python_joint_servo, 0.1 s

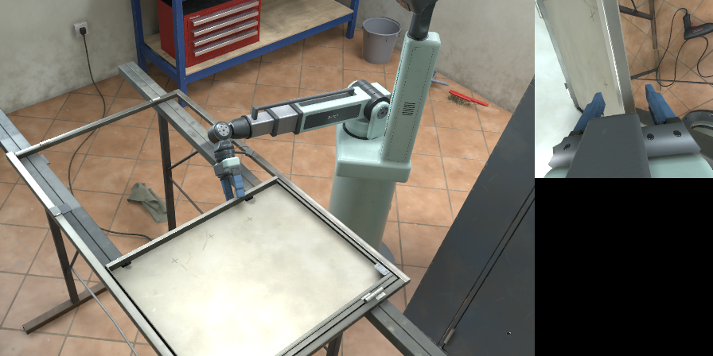R joints -36 96 74 74 48 -87 -1, 497 524 927, -34 67 -66, 48 -48 -73, 73. Camera 320 1964 2320, 4 -74 -67, -99 -9 5
arm.servo_j([-0.628, 1.682, 0.074, 0.074, 0.831, -1.523, -0.026])
arm.gripper.move(0.073)

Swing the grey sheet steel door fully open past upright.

arm.servo_j([-0.643, 1.630, 0.074, 0.074, 0.934, -1.504, -0.040])
arm.gripper.move(0.048)
